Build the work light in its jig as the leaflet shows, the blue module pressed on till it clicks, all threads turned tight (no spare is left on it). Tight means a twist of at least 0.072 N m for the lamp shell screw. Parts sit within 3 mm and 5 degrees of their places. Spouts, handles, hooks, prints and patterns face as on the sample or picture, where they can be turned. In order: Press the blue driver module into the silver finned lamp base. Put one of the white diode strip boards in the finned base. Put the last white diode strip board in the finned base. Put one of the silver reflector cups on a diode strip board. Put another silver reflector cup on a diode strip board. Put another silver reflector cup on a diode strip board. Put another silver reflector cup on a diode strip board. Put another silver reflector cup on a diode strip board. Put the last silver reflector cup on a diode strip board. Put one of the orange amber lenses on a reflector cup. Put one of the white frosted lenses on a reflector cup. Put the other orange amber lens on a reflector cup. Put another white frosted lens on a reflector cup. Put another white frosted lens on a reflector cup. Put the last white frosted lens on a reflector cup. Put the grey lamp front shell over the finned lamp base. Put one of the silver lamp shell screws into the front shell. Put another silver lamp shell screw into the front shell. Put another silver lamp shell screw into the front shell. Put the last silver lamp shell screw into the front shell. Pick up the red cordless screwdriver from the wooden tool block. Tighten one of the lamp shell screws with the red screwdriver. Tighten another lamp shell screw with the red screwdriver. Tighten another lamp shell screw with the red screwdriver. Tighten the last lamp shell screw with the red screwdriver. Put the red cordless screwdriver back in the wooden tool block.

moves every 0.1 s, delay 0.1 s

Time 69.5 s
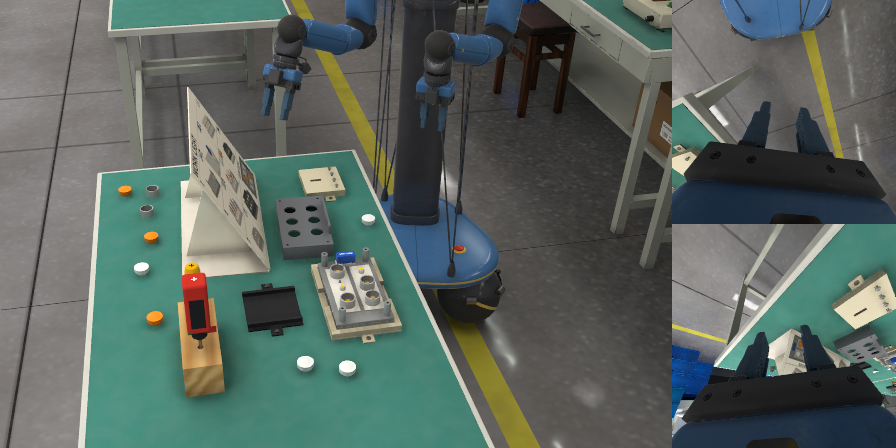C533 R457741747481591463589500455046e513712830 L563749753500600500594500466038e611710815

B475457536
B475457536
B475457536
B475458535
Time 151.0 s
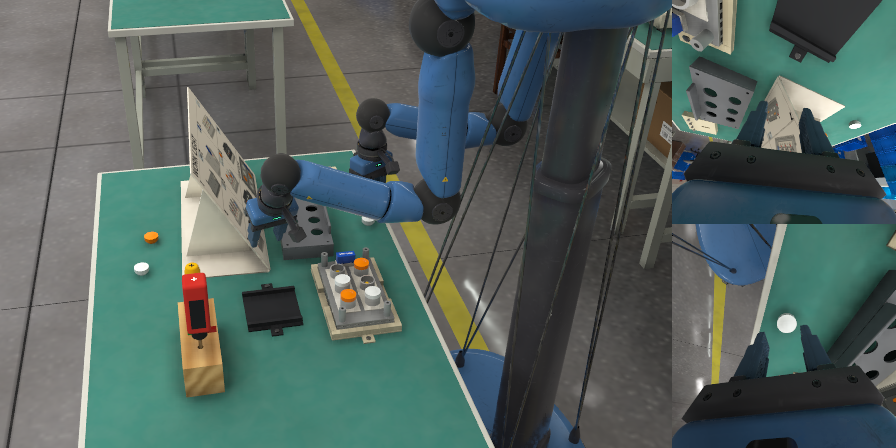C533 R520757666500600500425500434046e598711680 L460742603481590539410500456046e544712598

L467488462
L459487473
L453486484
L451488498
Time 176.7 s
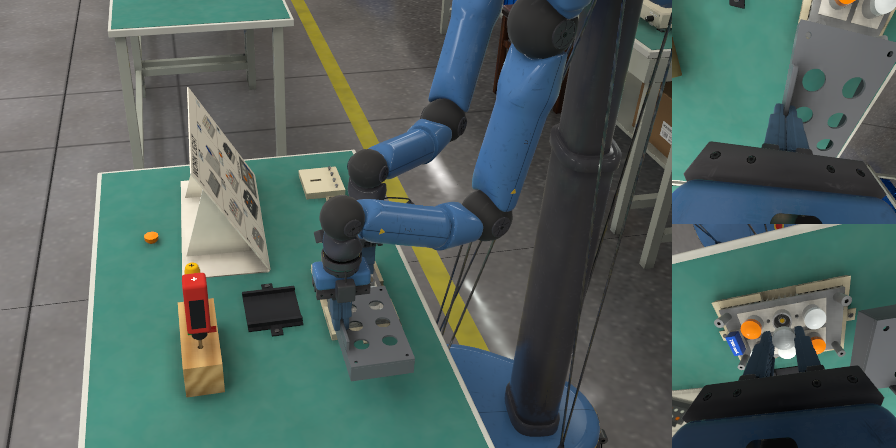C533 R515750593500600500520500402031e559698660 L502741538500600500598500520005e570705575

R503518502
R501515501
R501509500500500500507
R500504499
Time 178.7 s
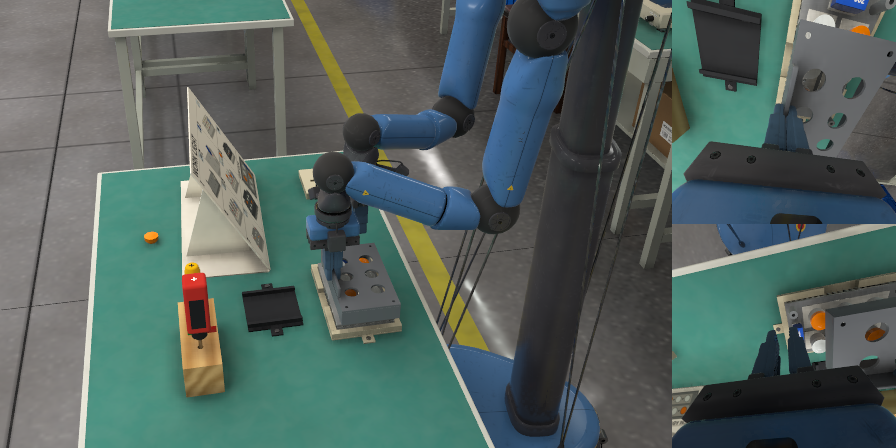C533 R511745626500600499520499402017e568705679 L498742580500600499598500520005e574705582

R492500548 L497500529
R492500550 L498499517
R492500551 L499499508
R492500551
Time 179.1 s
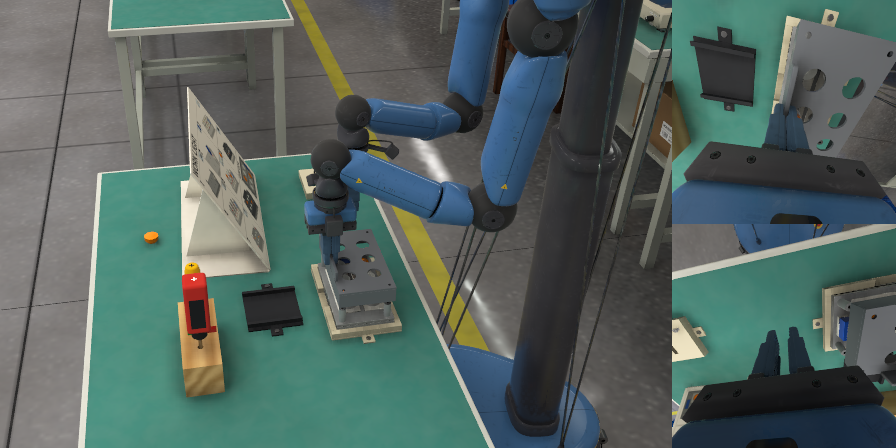C533 R507744648500600499520499402017e574706687 L497742589500600500598500520005e573705583

R492500552
R492501552
R491501552
R491501552
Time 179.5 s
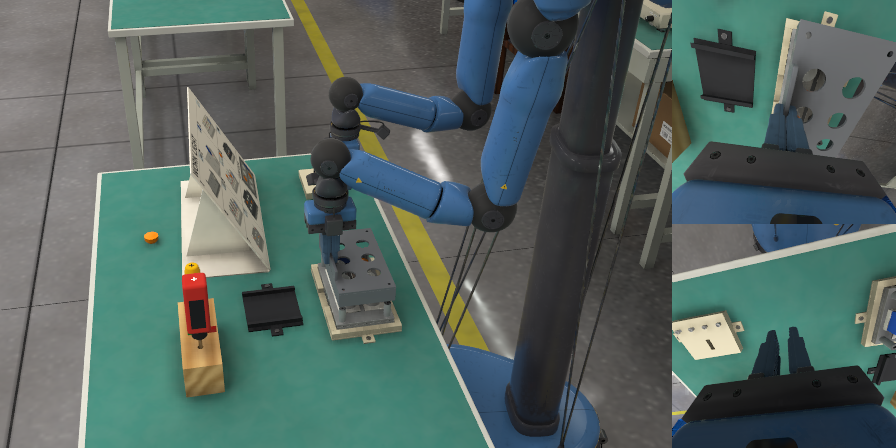C533 R504745671500600499520499402017e579706690 L497742589500600500598500520005e573705583

R492502552
R492503552
R491504552
R491506552
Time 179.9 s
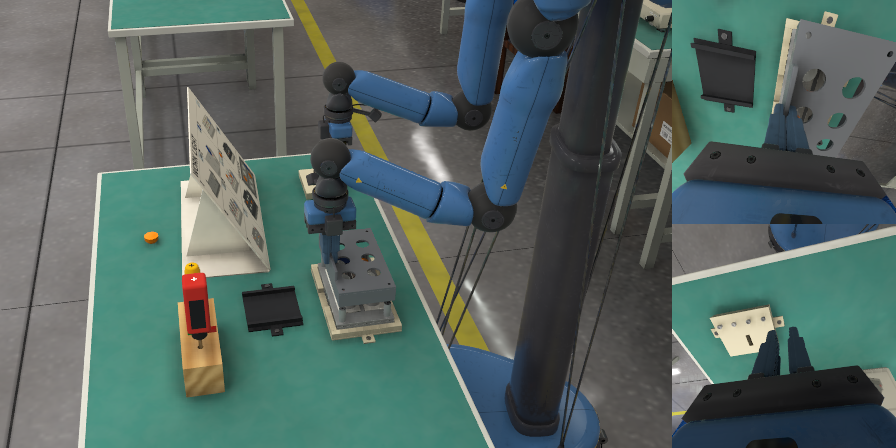C533 R500746694500600499520499402017e578706690 L497742589500600500598500520005e573705583

R491507551
R491509548
R492512542
R494514531
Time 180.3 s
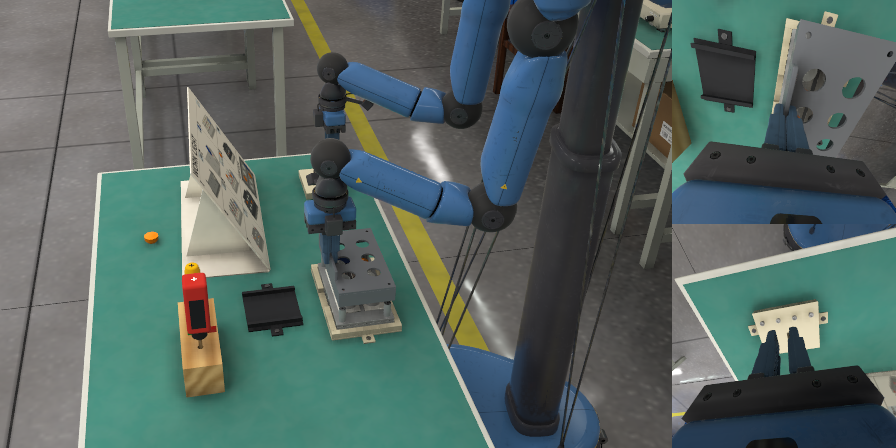C533 R496750715500600499520499402017e572706692 L497742589500600500598500520005e573705583

R496515520
R498510510
R499505503
R500502500
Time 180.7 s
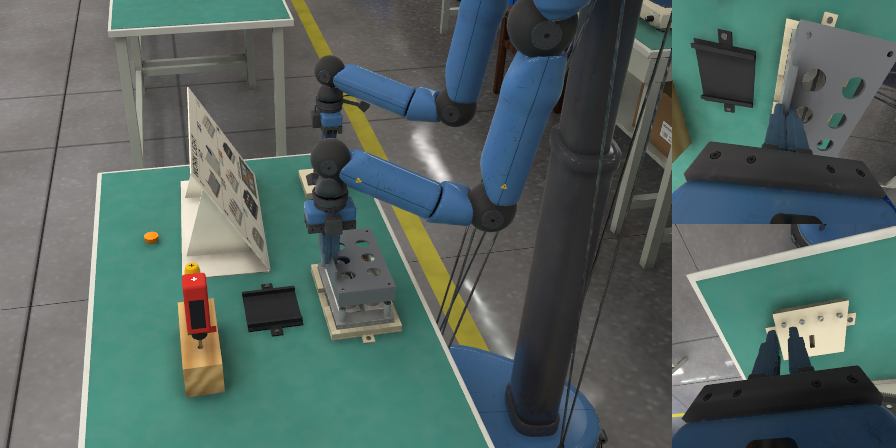C533 R495755720500600500520500402017e570705693 L497742589500600500598500520005e573705583

hold
hold
hold
L502500503498500503500
L503502505496500506500
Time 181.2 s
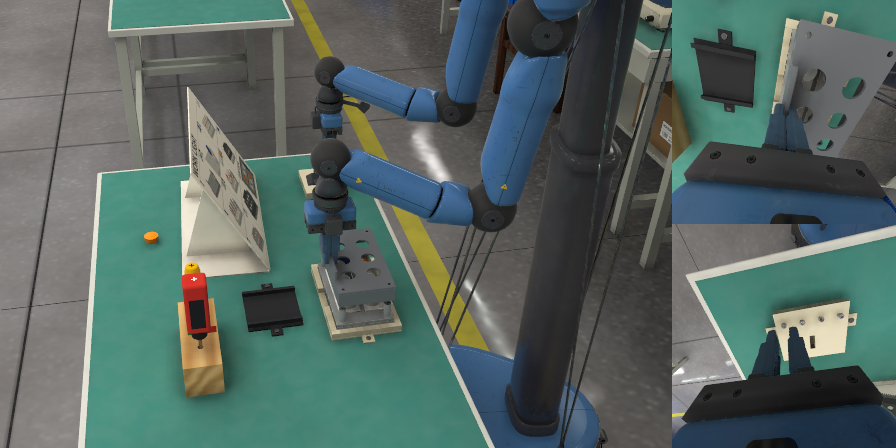C533 R495755720500600500520500402017e570706693 L497742589499600500598501520005e575705583

L503504503
L501504501499500501500
L500503498
L501502497501500500500
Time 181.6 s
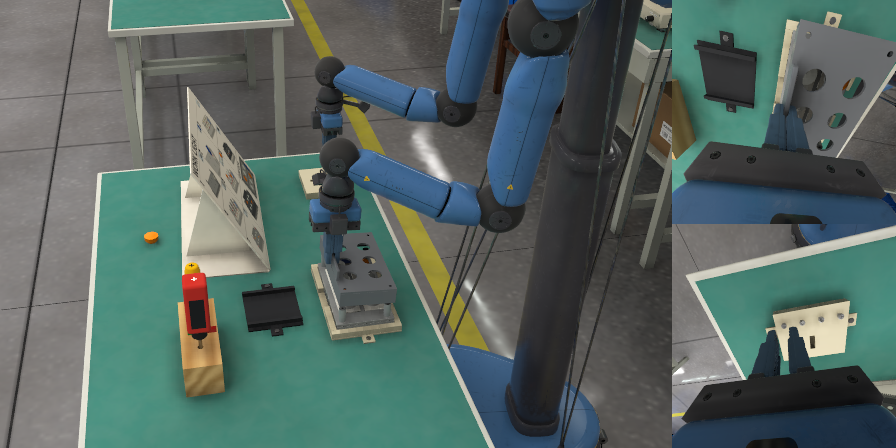C533 R496755720500600500520500402017e570706693 L497744590494600496598507520005e577706583

L501502498502500500500
L500502499502500501500
L499501500
L498501500501501499500
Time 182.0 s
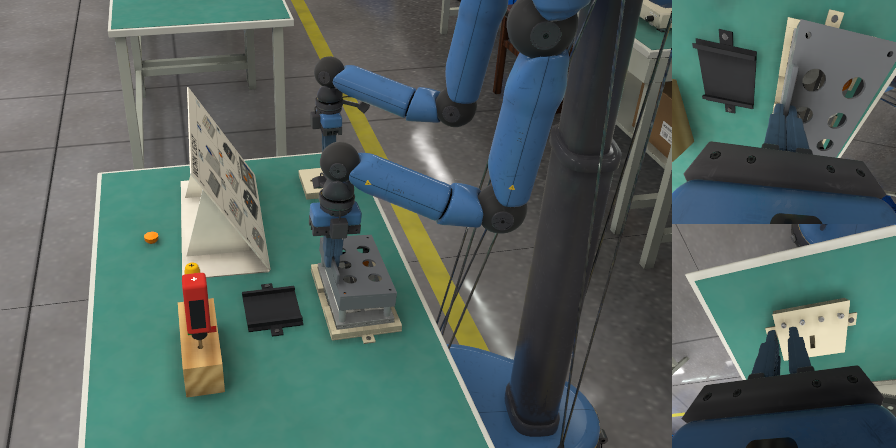C533 R495755720500600500520500402017e570706693 L497745589493600498598507521005e579706583

R500500500 L498503500501501497500
L498505500501500496500
L499505499501500497500
L500504499500500497500
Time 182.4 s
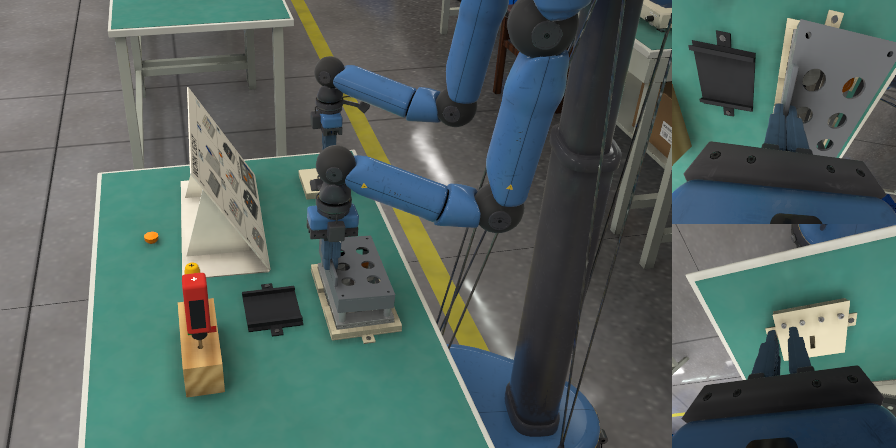C533 R495755720500600500520500402017e570706693 L497747589497600500598503520005e576706583

L500502500500500498500
hold
hold
R500503500 L500503500
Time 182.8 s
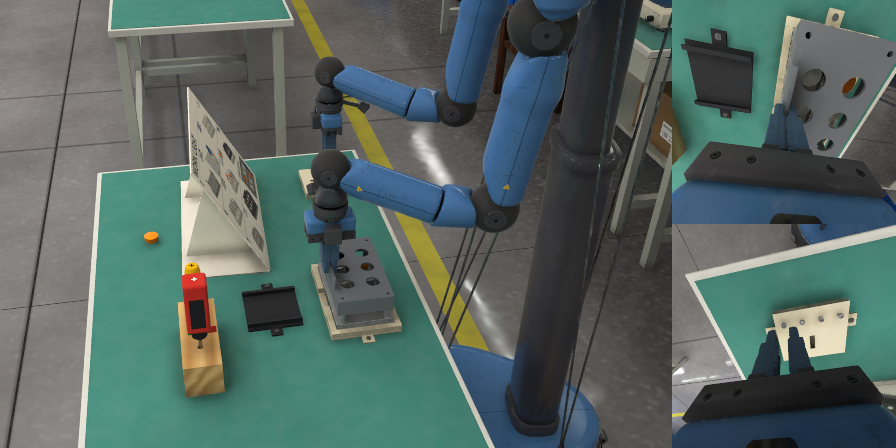C533 R495755720500600500520500402017e570706693 L496748589499600500598501520005e575706583

R501508500 L500506500
R502516500 L501509500
R502521500500500499500 L501511500
R501517500 L500508500
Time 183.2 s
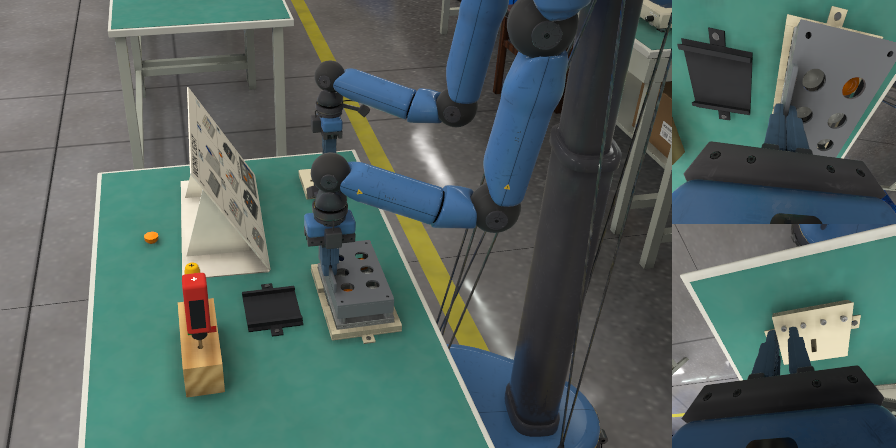C533 R496760720500600500520500402017e571706693 L497751589500600500598500520005e576706583

R500510500 L500504500
R500505500 L500502500
hold
hold
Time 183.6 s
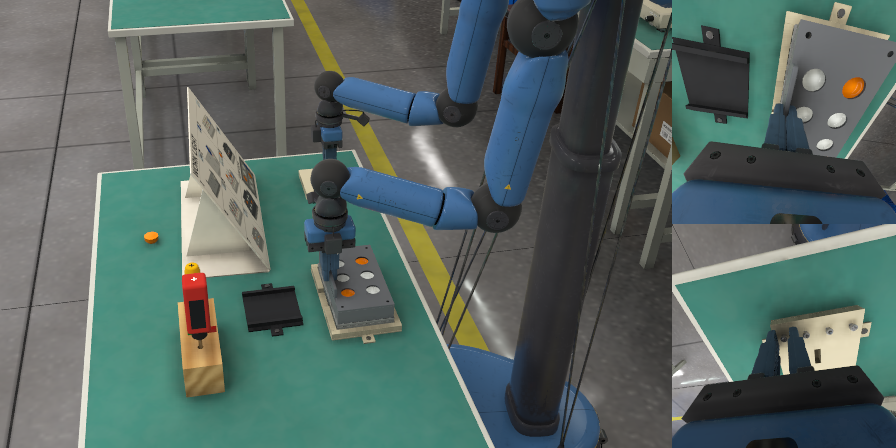C533 R496765720501600500520500402017e571706693 L497753589500600500598500520005e575706583

R500499500500500500483 L500500500500500501511
hold
hold
hold
hold
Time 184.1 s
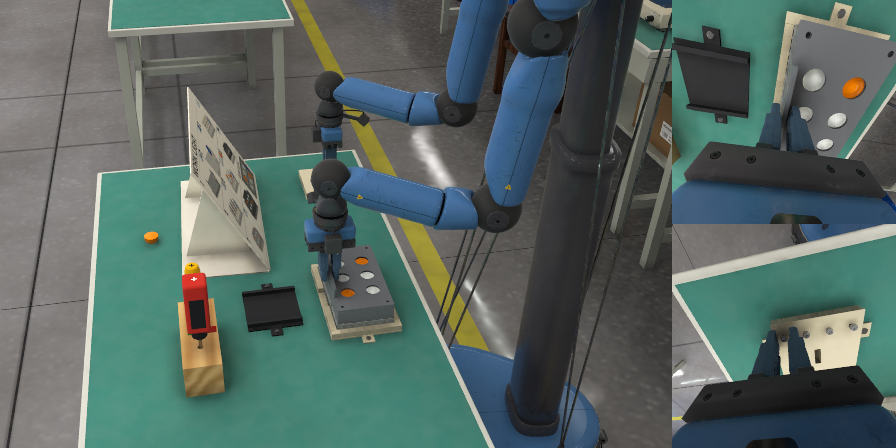C533 R496764720501600500520500402013e571706693 L497753589499600500598501520016e576706583

L500500500
R500499500 L500498500
R500492500 L500487500
R501484500 L500478502
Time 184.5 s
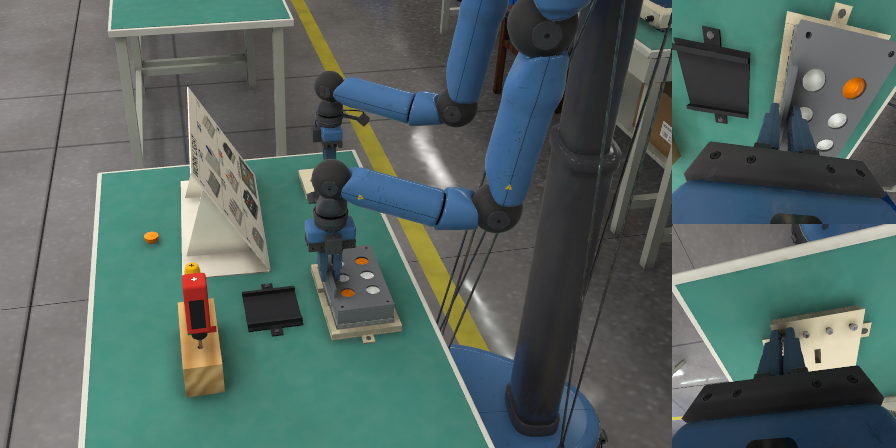C533 R496764720501600500520500402008e571706693 L497752589499600500598501520016e576706583

R503479501 L501481508
R507477504 L501490517500501499500
R517476510 L502495530500504499500
R527478516 L502497541500505500500
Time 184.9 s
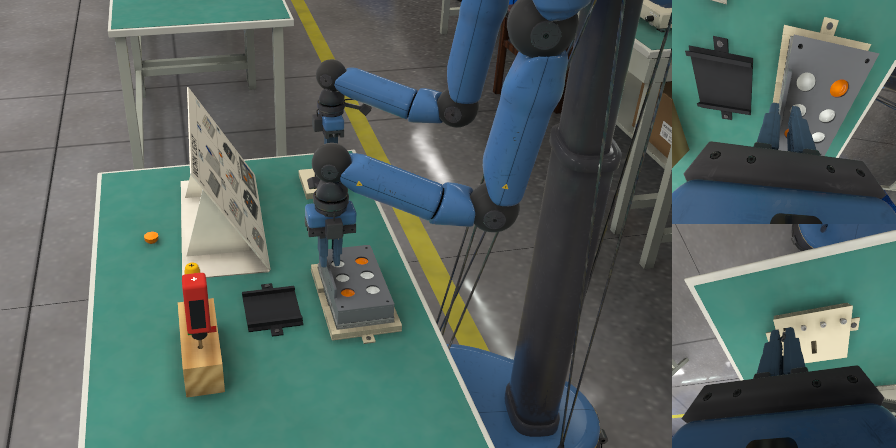C533 R498754722500600500520500402008e573706693 L497745595500600500598500519016e574705584

R537483522 L502498546500506500500
R542489525 L502498548500507500500
R542495524 L503499549501507500500
R540498522 L502500549501507500500
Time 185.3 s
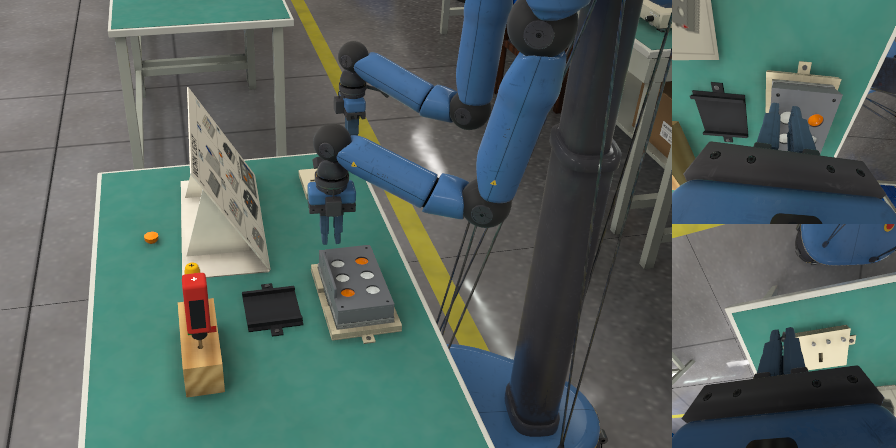C533 R515748732500600499520499402008e581706689 L497745615499600499600501508016e570705588

R532500518 L502500549501507500500
R522500513 L502500551501507500500
R513500508 L502500553500507500500
R506500504 L502500553500507500500
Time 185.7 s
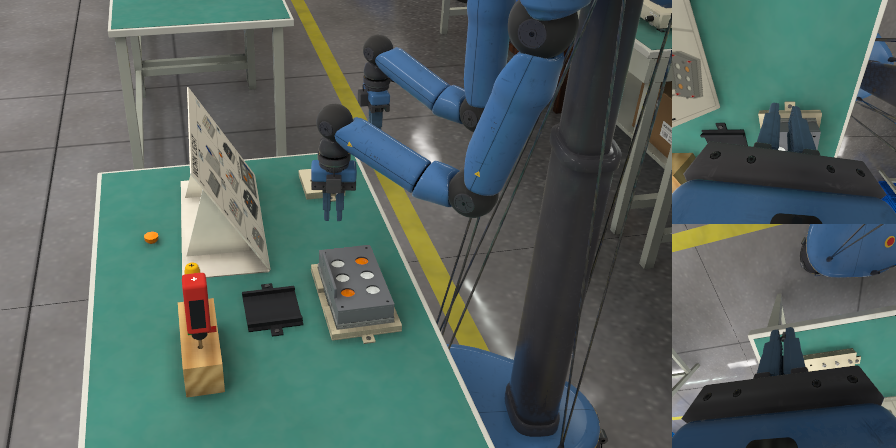C533 R527747738500600500520500402008e584706685 L498745638499600500600501498016e563702597

L502501553501507500500
L502501553501508500500
R500500500 L502502553501508500500
L502503552501507500500
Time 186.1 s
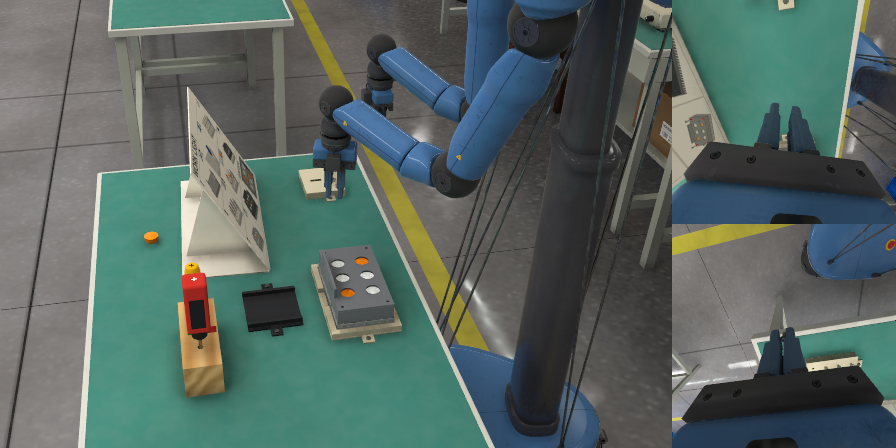C533 R528748739501600500520500402008e584706685 L499745662499600500599501486016e556697609

L502505552500507500500
L502506552500508500500
L502509548501507500500
L501512542501506500500
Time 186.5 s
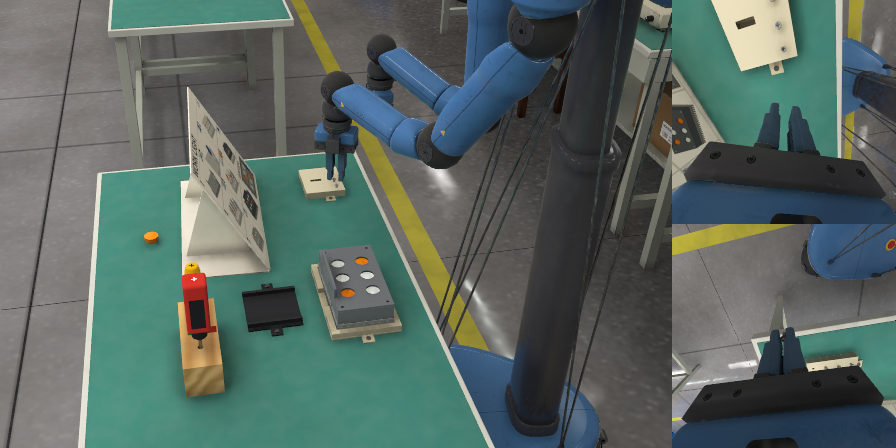C533 R528748739501600500520500402008e584706685 L500748685500600499597500475016e550688625

L501514531501505500500
L500513519501503500500
L499510509
L499506503
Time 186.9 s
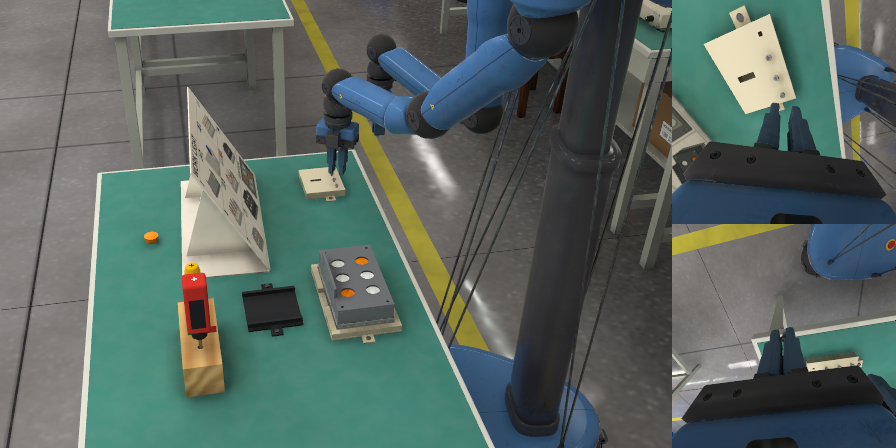C533 R528748739501600500520500402008e584706685 L500754697500600499595500469016e547680634

hold
L500500499500501500500
hold
hold
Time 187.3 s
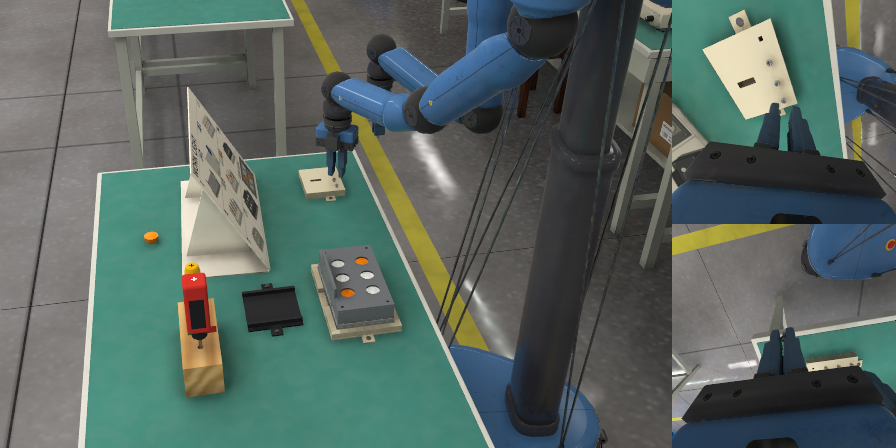C533 R528748739501600500520500402008e584706685 L500755697500600500595500468016e546680634

L500503500
L499508500
L499515500501499500500
L499521500
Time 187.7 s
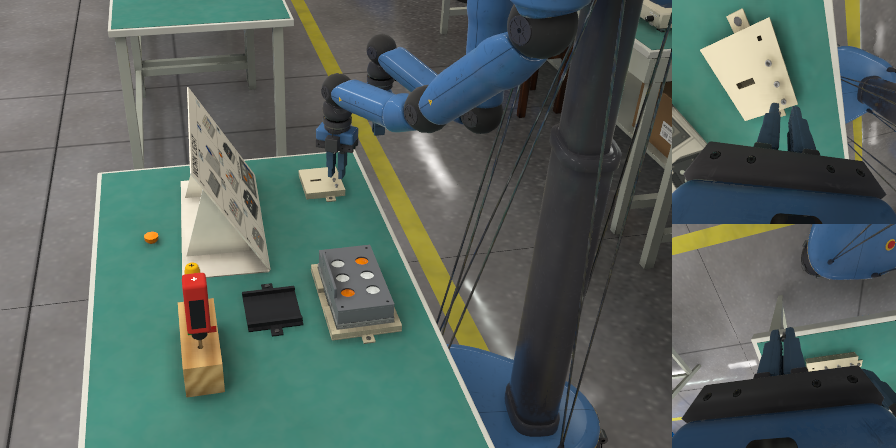C533 R528748739501600500520500402008e584706685 L500758697500600500595500468016e546678635

L499518499
L499510500
hold
L501500500
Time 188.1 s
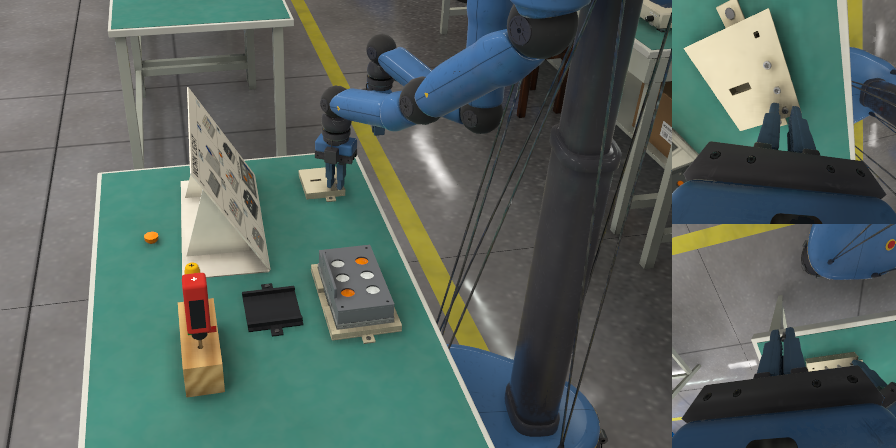C533 R528748739501600500520500402008e584706685 L500764697500600500595500469016e544675637

L501500500500500500484
hold
hold
hold
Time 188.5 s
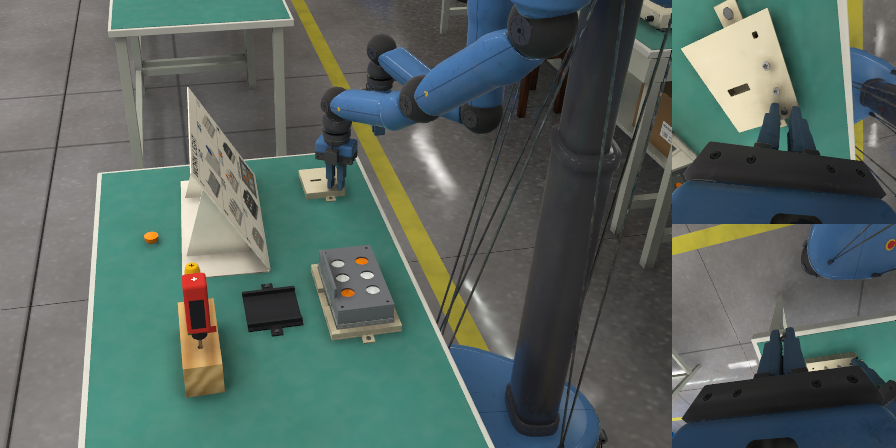C533 R528748739501600500520500402008e584706685 L500764697500600500595500469008e544675637

hold
hold
L500498499
L500492499
L500485499
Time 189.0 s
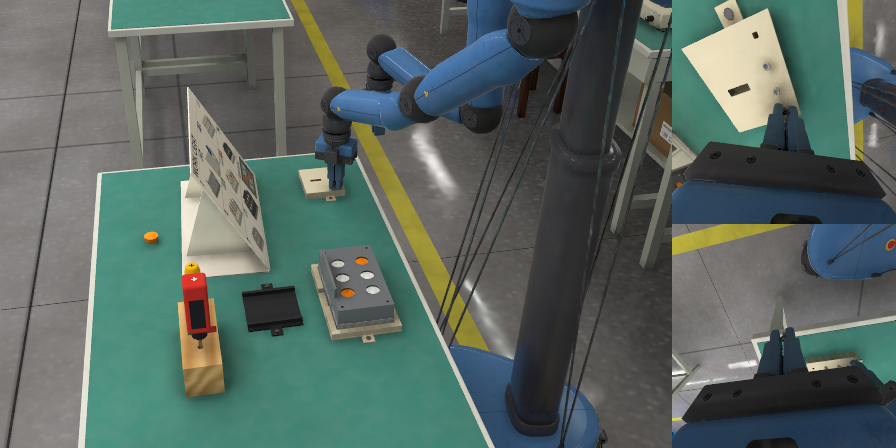C533 R528748739501600500520500402008e584706685 L500764697500600500595500469008e544677636

L501478496500501500500
L502474490500502500500
R499500496 L504475477500503500500
R496500489 L507478464499504500500
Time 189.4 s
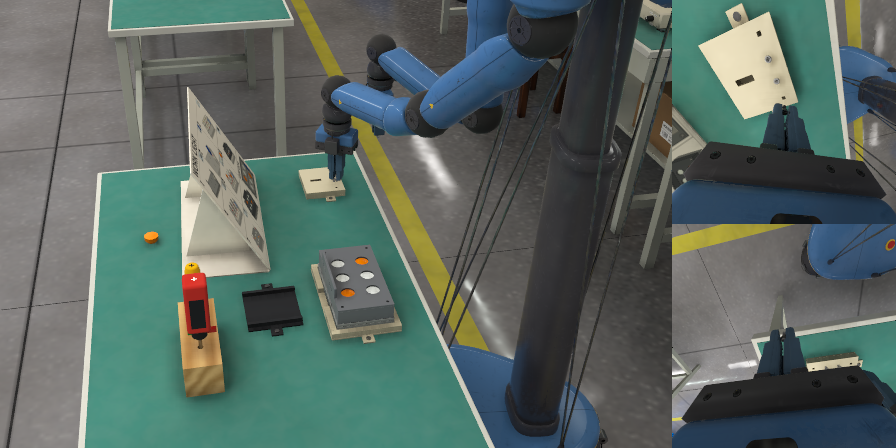C533 R528748739501600500520500402008e584706685 L500754694500600501594501467008e549686628

R491499477 L509485455499505500500
R487499466 L509491452499506500500
R488500458 L510497451499506500500
R490500453 L509499451499506500500
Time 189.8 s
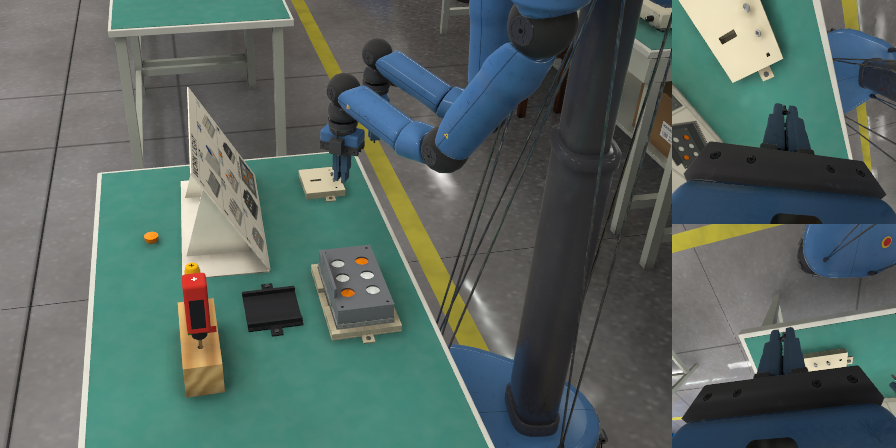C533 R524748727501600500520500402008e589705684 L504748675499600501592501460008e558697612

R493500451 L509500452500506499500
R495500450 L509501452500506499500
R496500449499500501500 L510501450499506500500
R496500448 L510501449499506500500
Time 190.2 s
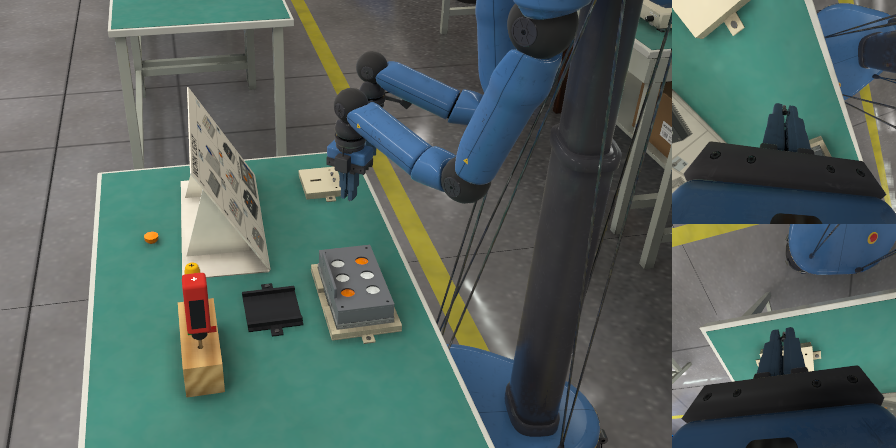C533 R521748706501600501520501402008e597704686 L508748653500600501587501451008e568703597

R496500446 L510501449499506500500
R496500445 L509500448499506500500
R495500445 L509500448499506500500
R495500445 L509501449500506500500
